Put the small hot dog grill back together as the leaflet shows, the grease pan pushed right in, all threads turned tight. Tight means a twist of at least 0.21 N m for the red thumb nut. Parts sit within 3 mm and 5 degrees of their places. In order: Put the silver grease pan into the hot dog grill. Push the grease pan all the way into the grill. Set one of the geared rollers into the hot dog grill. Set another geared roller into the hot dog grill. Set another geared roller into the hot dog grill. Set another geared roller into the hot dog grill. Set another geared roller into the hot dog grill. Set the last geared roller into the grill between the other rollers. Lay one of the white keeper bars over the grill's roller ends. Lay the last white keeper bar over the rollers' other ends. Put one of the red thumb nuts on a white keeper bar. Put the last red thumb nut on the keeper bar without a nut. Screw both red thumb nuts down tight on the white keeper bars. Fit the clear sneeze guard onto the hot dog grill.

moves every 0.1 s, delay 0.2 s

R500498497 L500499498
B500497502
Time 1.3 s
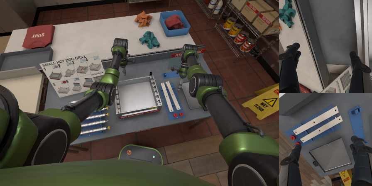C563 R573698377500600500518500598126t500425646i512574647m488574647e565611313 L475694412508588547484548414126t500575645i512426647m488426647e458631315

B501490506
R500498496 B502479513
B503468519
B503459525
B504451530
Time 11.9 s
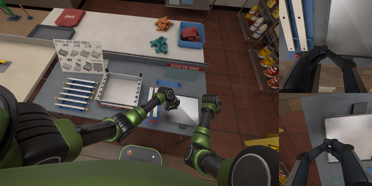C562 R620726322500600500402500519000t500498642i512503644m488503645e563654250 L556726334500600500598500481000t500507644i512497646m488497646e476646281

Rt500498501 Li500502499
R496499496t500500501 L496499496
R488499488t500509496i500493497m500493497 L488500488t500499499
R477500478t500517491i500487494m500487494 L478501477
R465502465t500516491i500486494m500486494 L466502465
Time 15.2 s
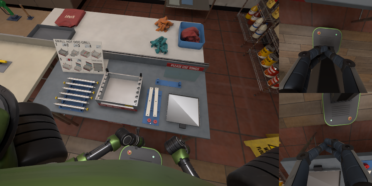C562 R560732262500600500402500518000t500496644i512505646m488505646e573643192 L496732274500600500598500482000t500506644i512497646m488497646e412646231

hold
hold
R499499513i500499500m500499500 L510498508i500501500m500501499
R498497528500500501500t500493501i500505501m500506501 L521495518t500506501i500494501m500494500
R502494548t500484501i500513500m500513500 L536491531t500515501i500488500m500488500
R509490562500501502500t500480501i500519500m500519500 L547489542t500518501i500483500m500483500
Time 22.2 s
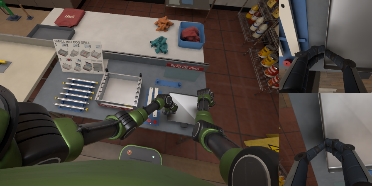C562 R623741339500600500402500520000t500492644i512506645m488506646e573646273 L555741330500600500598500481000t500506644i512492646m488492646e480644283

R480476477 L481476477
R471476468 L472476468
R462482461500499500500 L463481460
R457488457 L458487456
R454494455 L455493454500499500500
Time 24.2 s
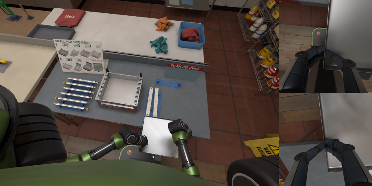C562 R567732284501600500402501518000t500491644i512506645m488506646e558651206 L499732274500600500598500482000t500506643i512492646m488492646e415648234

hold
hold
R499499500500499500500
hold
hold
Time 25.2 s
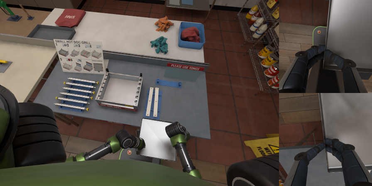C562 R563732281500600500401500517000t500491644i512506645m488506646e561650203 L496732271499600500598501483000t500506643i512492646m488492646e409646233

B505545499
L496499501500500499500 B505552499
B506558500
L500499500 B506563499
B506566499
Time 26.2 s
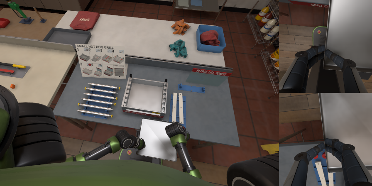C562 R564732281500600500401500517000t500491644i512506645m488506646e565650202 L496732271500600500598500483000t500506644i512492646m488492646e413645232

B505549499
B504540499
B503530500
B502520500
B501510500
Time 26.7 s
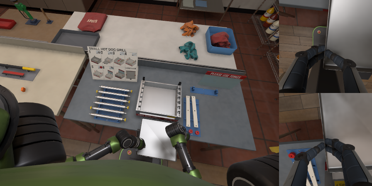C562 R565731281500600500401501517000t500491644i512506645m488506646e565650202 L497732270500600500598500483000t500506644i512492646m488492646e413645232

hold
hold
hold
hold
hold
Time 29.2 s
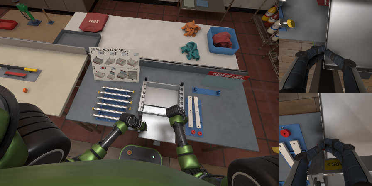C562 R567734308500600502401500517000t500492644i512506645m488506645e556655227 L500734298500600502598501483000t500507644i512492646m488492646e431653235

hold
R501499499 L501499499
L502499499
R502500498
hold
Lt500485493i500516491
R500499499t500518491i500486493
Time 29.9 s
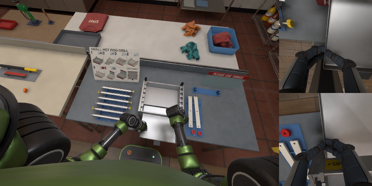C562 R568734308501600502401500517000t500492644i512506645m488506645e556656227 L500734298500600502598501482000t500507644i512492646m488492646e431653235

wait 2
Rt500510496i500492497m500491496
R499498499t500501500i500499500m500499500
R499496499t500499500i500501500m500501500
R499493499t500498500i500503500m500502500 L500499500
R499490496t500497499i500504499m500503499 L501499507
R499486492t500493499i500508500m500508500 L503499515
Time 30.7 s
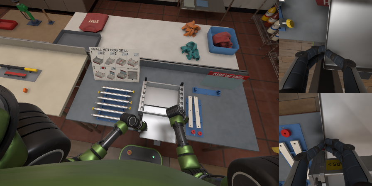C562 R568734308501600503401500517000t500489645i512507646m488507646e556656227 L501734298500600502598501482000t500507644i512492646m488493646e432653236

R497480484t500489500i500512501m500513501 L504499522
R494474477501503500500i500511501 L505499526
R487475470504512500500m500507501 L506499528
R480482466508523501500 L505499528
R473491464512533502500m500502500 L506499528
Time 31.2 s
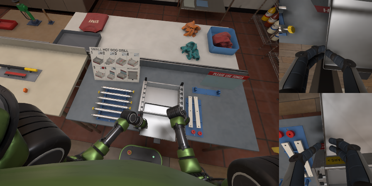C562 R567728305501600503402500518022t500479645i512518646m488518646e557655222 L502735303500600502598501482000t500507644i512493645m488492646e435654239

R470497465515539503500 L505499527
R468501466516542504500 L505499526
R467503466516543506500 L504499524
R467504466516543508500 L503499517
R467504466517542510500
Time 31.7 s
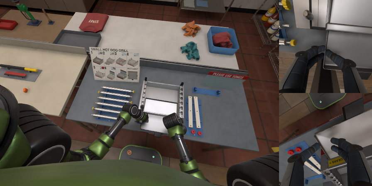C562 R558724293503598518416493554027t500477645i512522646m488522647e562652210 L503735314500600502598501482000t500507644i512493645m488492646e441655246

R468505466517541512500
R469504468516539513500
R474504472513533512500
R479503478510526511500
R487502485507517507500
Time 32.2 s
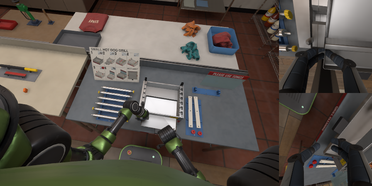C562 R545725281507592538457469585028t500477645i512522646m488522647e573648202 L504735318500600502598501482000t500507644i512493645m488493646e443656249

hold
hold
Li500515493
R499500499500500501500
hold
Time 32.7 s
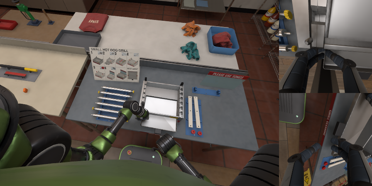C562 R540726276509589545481458589028t500477645i512522646m488522647e581645200 L504735318500600502598501482000t500507644i512493645m488493646e443656249

hold
R493506501500505503500 Lt500488494i500511494m500514493
R487513503500510505500 L500498499t500496498i500504498m500505498
R482519504500515508500 L500496499t500501500i500499500m500499500
R481521504499517509500 L500493499t500502500i500498500m500498500
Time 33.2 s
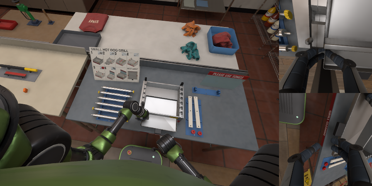C562 R540726276508589544481458589028t500477645i512522646m488522647e581645200 L504735318500600502598501482000t500507644i512493646m488493646e443656249

R480522504499518509500 L499488498t500503500i500497500m500497500
R481521506499518509500 L498483495501500500500t500504500i500496500m500496500
R486517513500514507500 L496476491503503502500t500512501i500488501m500488500
R492512523500510505500 L494471488506507504500t500520501i500480501m500480500
R499506531 L492479490512514508500t500518500i500482500m500482500
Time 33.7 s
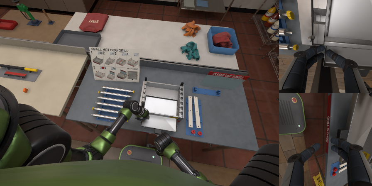C562 R533734278508590542506457590028t500477645i512522646m488522647e578648205 L504732318500600503598501483005t500511644i512489646m488489647e443656248

R503503536 L488491496518521511500t500512500
R505500539 L478501505522526514500i500495500
R506500539 L467504514523529515500
R507500540 L451503522522529516500
R507500538 L439502528520528517500
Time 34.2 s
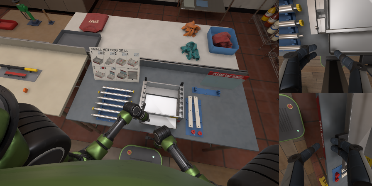C562 R532737289508591542516458589027t500477645i512521646m488521646e569651210 L500725316492598520593514466046t500532645i512469646m488469647e438655243

R506500533 L429500529517525517500
R505499526 L424499528514522516500
R503499520m500502500 L421499519510522515500
R503500515 L418500508506523514500
Ri500501501 L419503493502526513500
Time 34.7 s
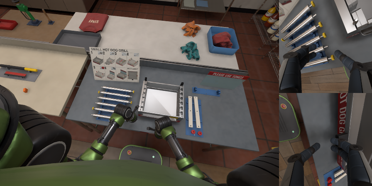C562 R534737302507591541515458589027t500477645i512521646m488521646e562654218 L478726327485586548570543444047t500533645i512468647m488468647e437653234

R501500505i500502501m500502501 L422507480498530512500
L434513474495534512500
L447519474493537511500
Ri500503501m500503501 L463524480492539511500
L475528486491539510500
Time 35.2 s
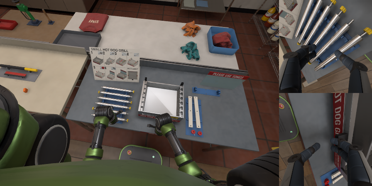C562 R535737306508591542515458589026t500477645i512521646m488521646e561655221 L449727326491582556538555426047t500533645i512468647m488468647e447651224

Rm500504501 L485526490491534508500
Ri500504501 L491522493492527506500
L496514494494518504500
L498508497
Ri500505501m500505501
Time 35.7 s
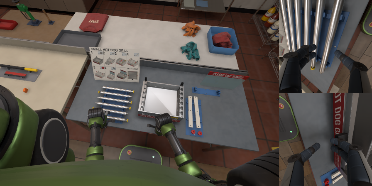C562 R535737306508591542515458589026t500477645i512521646m488521646e561655221 L439737320506587548493548413047t500533645i512468647m488468647e452652228

hold
hold
Ri500505501m500505501
hold
hold
Ri500506501m500506501
L501500501
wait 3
R498497492 L502503503t500496500i500504500m500504500
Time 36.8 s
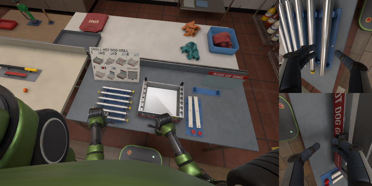C562 R535737306508591542515458589027t500477645i512522647m488522646e561655221 L438739320508589545484546412047t500533645i512468647m488468647e451653230

R497494483 L503507506t500495500i500505500m500505500
R496492476i500505501m500505501 L504513509t500495500i500505500m500505500
R496493474i500498500m500498500 L504516510t500495500i500505500m500505500
R497495480i500496499m500496499 L503517508t500495500i500505500m500505500
L502514506t500495500i500505500m500505500
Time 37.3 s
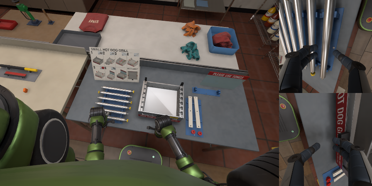C562 R534736301508591542516458589032t500477645i512527647m488527647e562654217 L439741321508589545484545412038t500528645i512473647m488473647e450653231

L501510505t500495500i500505500m500505500
R500499498 Lt500495500i500505500m500505500
Ri500499500m500499500 Lt500495500i500505500m500505500
L500500500t500495500i500505500m500505500
Lt500499500i500501500m500501500
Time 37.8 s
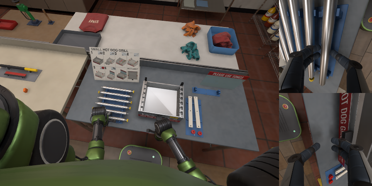C562 R533735298508591542516458589029t500477645i512523647m488523646e564653214 L440746324508589545484545412023t500520645i512480647m488480647e449654236

Lt500491496i500507497m500506497
Lt500483493i500513495m500513495
Lt500478490i500518493m500517493
Li500517493
Li500518493m500517493
hold
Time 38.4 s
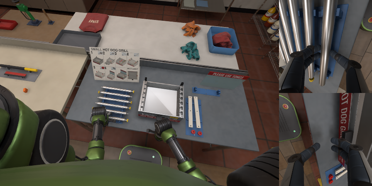C562 R533735298508591542516458589028t500477645i512522647m488522646e564653214 L440746324508589545484545412019t500518645i512482647m488482646e449654236

Lm500517494
hold
L500498499
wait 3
R500488502501505502500t500495500i500505500m500505500 L500493499
R500474506502510504500t500487500i500513500m500513500 L500486499
R501455508503517506500 L501472502
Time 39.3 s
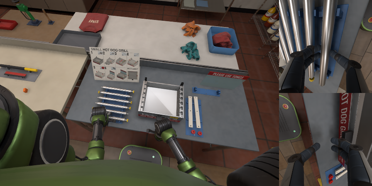C562 R533735298508591542516458589028t500477645i512522647m488522646e564653214 L440746324508589545484545412019t500518645i512482646m488482646e449654236

R503441509503522508500 L503460508502500501500
R508431510503525509500 L507450521504500501500
R514427512503527510500 L512446535506500502500
R524433519504528510500 L518445546508500501500
R534443529504528509500 L524445551509500501500
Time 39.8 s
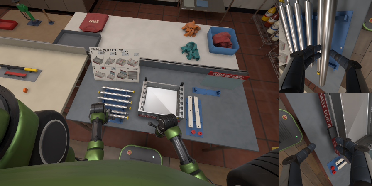C562 R535716301510590543540457581053t500465645i512535647m488535647e564652211 L441734327507588546484547413019t500518645i512482646m488482646e449654234

R544461540505526508500 L530445550510500500500
R552477547505523506500 L535444548510500500500
R559489547505521504500 L541446545510500499500
R565496543504518502500 L547451544509501499500
R569499538504517501500 L553459545507501498500
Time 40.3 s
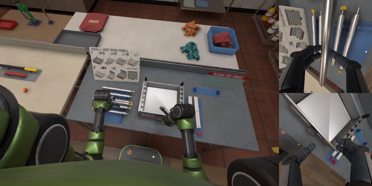C562 R549699314514589543569460560053t500464645i512535647m488535647e557653213 L451713346506582557483557419019t500518645i512482646m488482646e446655241

R572499533504516500500 L558468546
R574499527505515500500 L562479547
R576498521504515500500 L566488545
R578500514503515500500 L570494541500500499500
R579504509502515501500 L573496535499500499500
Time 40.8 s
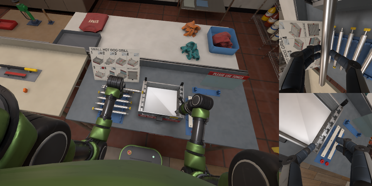C562 R575698327522587544581459541053t500464645i512535647m488535647e553656227 L472700364508578562484562424019t500518645i512482646m488482646e447656257

R577513507500516503500 L576496528498500499500
R573524508498517506500 L579496522
R563538510494518509500 L580498518
R553550511491518512500 L581502515499501499500
R540561511488519514500 L580507512
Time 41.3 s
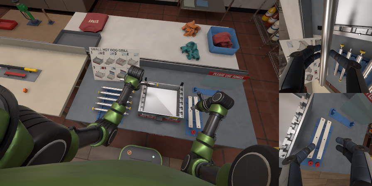C562 R605703331527588539590462523053t500464645i512535647m488535647e558656239 L500698376508579561484561423019t500518645i512482646m488482646e458652277

R528568508485520517500 L580511509500501498500
R516569501482521519500 L579515503501501498500
R506566494481521520500 L576518497502500497500
R500553488482519518500 L566525491502500497500
R496538486485516514500 L552531489
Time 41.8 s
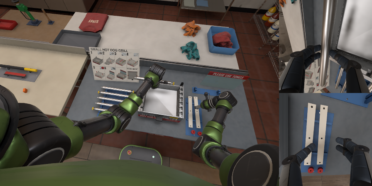C562 R618727334514597517599485504053t500464645i512535647m488535647e573651257 L530703380509579561485561423019t500518645i512482646m488482646e473644290

R495522489490511509500 L533533490
L517530493
L505521496
hold
hold
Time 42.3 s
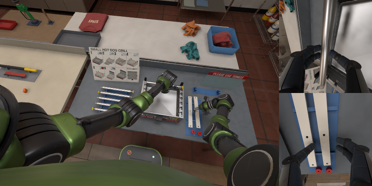C562 R617740331500600500599500488053t500464645i512535647m488535647e584644269 L547714377510578562486563423019t500518645i512482646m488482646e485636295

hold
hold
hold
hold
R498498499
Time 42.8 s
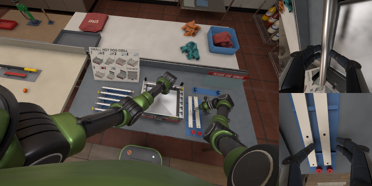C562 R617740330500600500599500487053t500464645i512535647m488535647e584644269 L547716377511578562486563423019t500518645i512482646m488482646e487635296

R497497499 L498498499
hold
L498498499
hold
hold
L499504499
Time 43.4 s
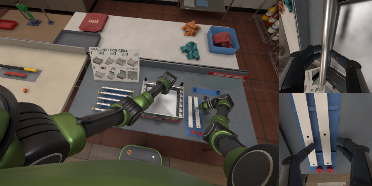C562 R616740330500600500599500487053t500464645i512535647m488535647e584644269 L547716377511578562486563423019t500518645i512482646m488482646e487635296

L499509498500500499500
L499514498
L499517498
L499516499
L498513499
L498508499
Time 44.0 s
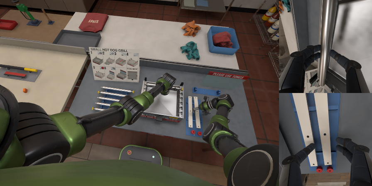C562 R616740330500600500599500487053t500464645i512535647m488535647e584644269 L547720377511578562487563423019t500518645i512482646m488482646e488634297

hold
hold
hold
hold
L499498498t500485494i500514495m500513495
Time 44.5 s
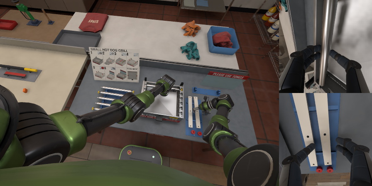C562 R616740330500600500599500487053t500464645i512535647m488535647e584644269 L547724377511578562487563423019t500518645i512482646m488482646e489631299

L499496497t500495499i500505499m500505499
L498487492t500501500i500499500m500499500
L496475486t500502500i500498500m500498500
L495459482t500502500i500497500m500497500
L492446482501500500500t500504500i500495500m500495500
L485435487t500512500i500488500m500488500
L476430494502500500500
